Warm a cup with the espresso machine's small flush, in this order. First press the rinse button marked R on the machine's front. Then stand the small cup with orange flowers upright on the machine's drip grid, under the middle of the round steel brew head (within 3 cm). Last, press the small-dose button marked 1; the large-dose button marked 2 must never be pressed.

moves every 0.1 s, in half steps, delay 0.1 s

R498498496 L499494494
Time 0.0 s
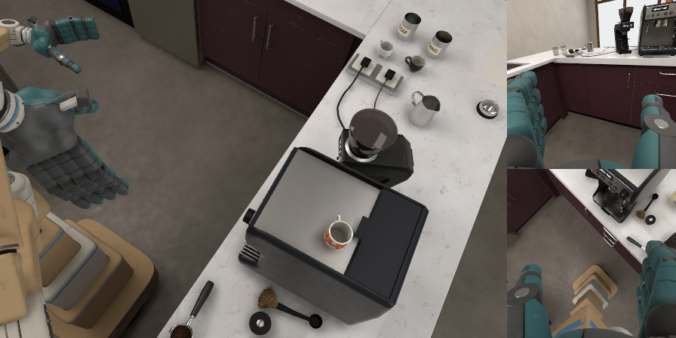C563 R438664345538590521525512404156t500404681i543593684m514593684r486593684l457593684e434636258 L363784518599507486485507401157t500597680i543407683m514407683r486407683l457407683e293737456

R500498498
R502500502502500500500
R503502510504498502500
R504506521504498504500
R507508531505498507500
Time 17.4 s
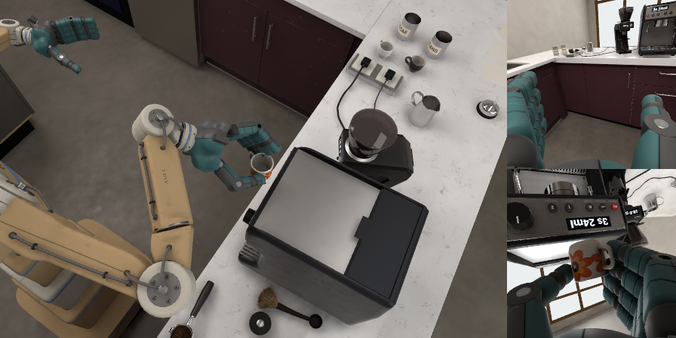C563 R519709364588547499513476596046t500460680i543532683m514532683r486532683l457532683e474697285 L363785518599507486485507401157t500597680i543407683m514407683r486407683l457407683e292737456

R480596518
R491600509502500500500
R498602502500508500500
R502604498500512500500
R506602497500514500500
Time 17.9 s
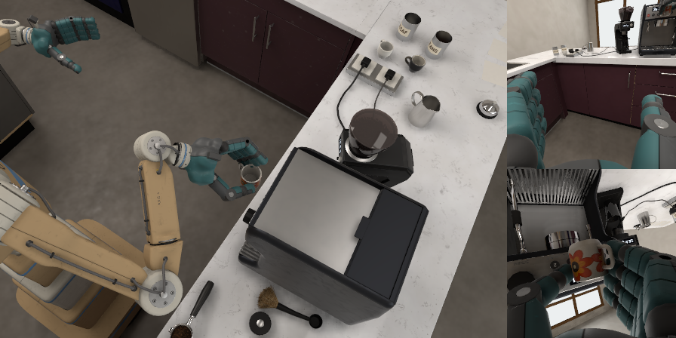C563 R517737367588548499514476596046t500460680i543532683m514532683r486532683l457532683e457741293 L363785518599507486485507401157t500597680i543407683m514407683r486407683l457407683e292737456

R515602494500518498500
R523598490500520498500
R534596486500522500500
R547590479502524500500
R555582472502524498500
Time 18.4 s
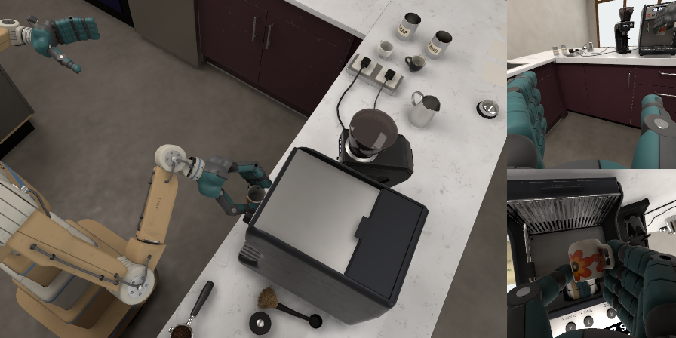C563 R523763364586548483531477592046t500460680i543532683m514532683r486532683l457532683e441758300 L363785518599507486485507401157t500597680i543407683m514407683r486407683l457407683e292737456

R558572466502522498500
R556562464502522500500
R552546465500520500500
R544530468500516500500
R533518475502512500500
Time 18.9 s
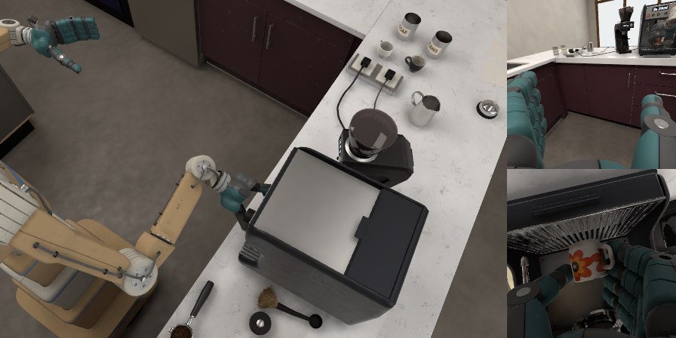C563 R539782354580547464551477583046t500460680i543532683m514532683r486532683l457532683e443758306 L363785518599507486485507401157t500597680i543407683m514407683r486407683l457407683e292737456

R524510482502508498500
R511502489
hold
hold
hold
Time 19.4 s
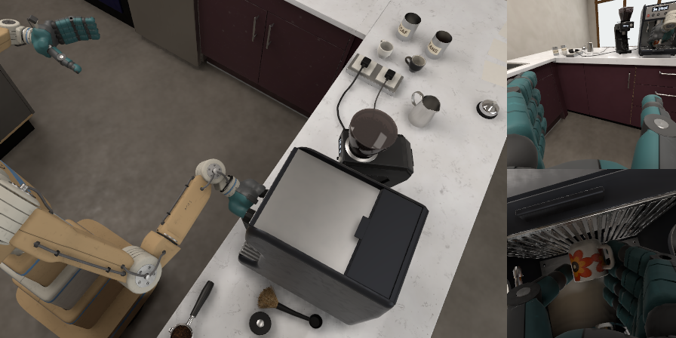C563 R542784352579547462553476581046t500460680i543532683m514532683r486532683l457532683e445757307 L363785518599507486485507401157t500597680i543407683m514407683r486407683l457407683e292737456

hold
hold
R500496500
R502496500
hold
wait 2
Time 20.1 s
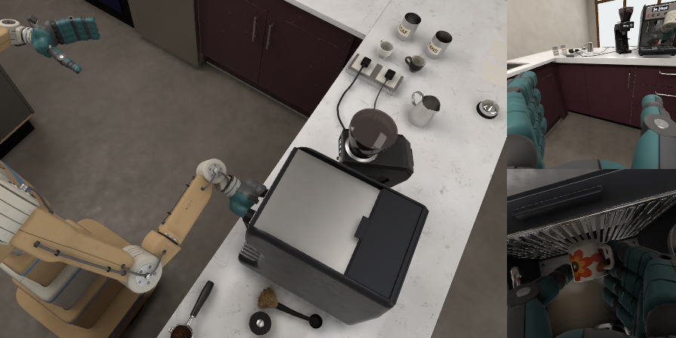C563 R543784352579547462553476581046t500460680i543532683m514532683r486532683l457532683e445756307 L363785518599507486485507401157t500597680i543407683m514407683r486407683l457407683e292737456

R496498498
R496504498
R498506498
R498506500
R496508500
R496508498
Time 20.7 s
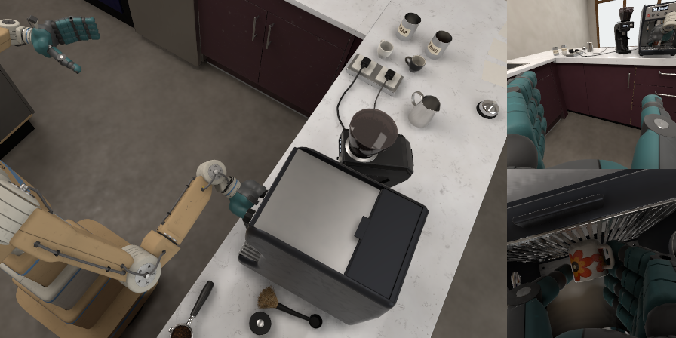C563 R543786352580547462553476581046t500460680i543532683m514532683r486532683l457532683e444757308 L363785518599507486485507401157t500597680i543407683m514407683r486407683l457407683e292737456

R496496498
hold
hold
hold
R498496498
hold
